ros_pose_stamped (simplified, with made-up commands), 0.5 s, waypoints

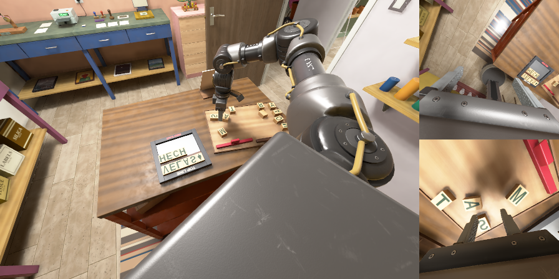R 484 -497 933, 0 1 -100, -58 81 1, 49. L 583 237 1315, 1 0 -100, 1 -100 0, 110. Base. Head -43 53. Camera 88 -51 1491, 45 -41 -79, -68 -73 -1
right_pose: {position: {x: 0.4839, y: -0.4969, z: 0.9326}, orientation: {x: 0.306, y: -0.952, z: -0.003, w: 0.000}}
right_gripper: {position: 0.0494}
left_pose: {position: {x: 0.5834, y: 0.2371, z: 1.3154}, orientation: {x: 1.000, y: 0.003, z: 0.004, w: 0.002}}
left_gripper: {position: 0.1100}
base: {forward: 0.0000, left: 0.0000, turn_left: 0.000}
head: {pan: -0.751, tilt: 0.919}

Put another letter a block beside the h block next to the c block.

right_pose: {position: {x: 0.4857, y: -0.5404, z: 0.9242}, orientation: {x: 0.259, y: -0.966, z: 0.000, w: 0.002}}
left_pose: {position: {x: 0.5834, y: 0.2377, z: 1.3139}, orientation: {x: 1.000, y: 0.002, z: 0.003, w: 0.002}}
base: {forward: 0.0000, left: -0.0001, turn_left: 0.000}
